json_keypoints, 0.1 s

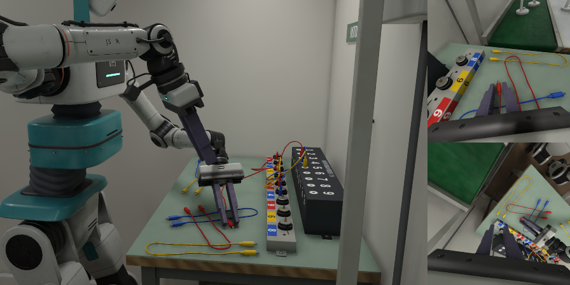R 438 -236 1031, 37 20 -91, -48 87 0, 26. L 474 -34 797, 27 -65 -71, -92 -38 0, 23. Base. Camera 551 -1053 1251, -12 97 -22, 99 12 1
{"right": {"points": [393.2, -260.3, 1139.7, 449.2, -256.1, 1031.1, 426.7, -215.6, 1031.0]}, "left": {"points": [441.9, 44.6, 881.7, 454.8, -42.1, 797.0, 494.1, -25.8, 797.0]}, "base": [0.0, 0.0, 0.000]}

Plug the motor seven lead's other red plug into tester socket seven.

{"right": {"points": [393.4, -260.4, 1139.9, 449.3, -256.1, 1031.3, 426.9, -215.6, 1031.2]}, "left": {"points": [442.1, 44.7, 880.7, 465.2, -37.8, 796.0, 483.7, -30.1, 796.0]}, "base": [0.0, -0.1, 0.000]}
